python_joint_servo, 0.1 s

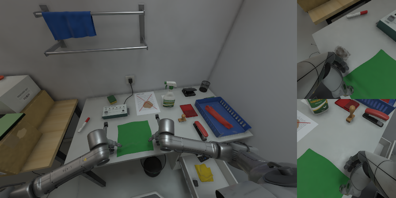R joints 21 39 -58 126 29 -94 162, 461 -118 787, 14 63 -77, 10 -78 -62, 49, tips 13 18 134, 25 83 135, 7 83 135, -11 84 132. L joints 23 40 -60 125 29 -94 162, 465 127 787, 13 -59 -79, -12 -80 58, 50, tips 13 -18 134, 25 -84 135, 7 -84 136, -11 -84 131. Torso joints 771. Base. Head -11 43. Camera 136 -16 1475, 72 -15 -68, -20 -98 0
right.servo_j([0.363, 0.677, -1.012, 2.194, 0.504, -1.640, 2.823])
right.gripper.move(0.049)
right.move_thumb(0.013, 0.018, 0.134)
right.move_index(0.025, 0.083, 0.135)
right.move_middle(0.007, 0.083, 0.135)
right.move_ring(-0.011, 0.084, 0.132)
left.servo_j([0.402, 0.704, -1.054, 2.189, 0.506, -1.642, 2.830])
left.gripper.move(0.050)
left.move_thumb(0.013, -0.018, 0.134)
left.move_index(0.025, -0.084, 0.135)
left.move_middle(0.007, -0.084, 0.136)
left.move_ring(-0.011, -0.084, 0.131)
torso.move(0.771)
base.move(0.000, 0.000, 0.000)
head.move(-0.200, 0.749)

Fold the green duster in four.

right.servo_j([0.270, 0.698, -0.882, 2.203, 0.555, -1.492, 2.697])
left.servo_j([0.306, 0.733, -0.917, 2.199, 0.564, -1.484, 2.700])
left.move_index(0.025, -0.084, 0.136)
